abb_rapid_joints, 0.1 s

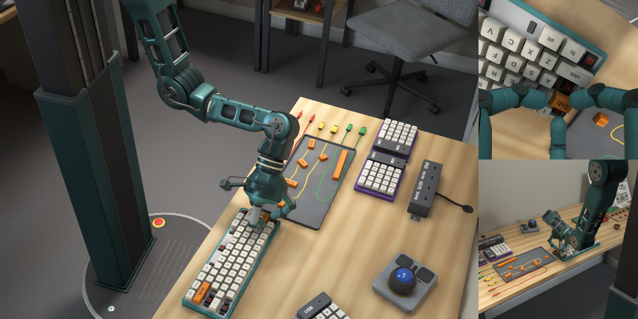R joints 12 10 84 -40 -91 -95, 416 -146 836, 0 0 -100, 17 99 0, 28, tips 0 -22 137, 19 11 137, -19 11 137. Torso joints 779. Base. Camera 602 -924 1784, -22 69 -69, 95 30 0
MoveAbsJ [12.3,9.9,84.2,-40.0,-91.4,-94.9], vmax, fine, tool0;
g_MoveTo 28.2;
Set_thumb [0.0,-22.5,136.6];
Set_index [19.3,11.1,136.7];
Set_middle [-19.4,11.2,136.5];
Set_torso [779.0];
Set_base [0.0,0.0,0.0];

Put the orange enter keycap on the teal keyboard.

MoveAbsJ [10.7,9.2,87.9,-40.0,-93.5,-97.2], vmax, fine, tool0;
g_MoveTo 28.6;
Set_thumb [0.0,-21.9,136.4];
Set_index [19.2,11.8,136.8];
Set_middle [-20.0,11.7,136.7];
Set_base [-0.1,0.0,0.0];
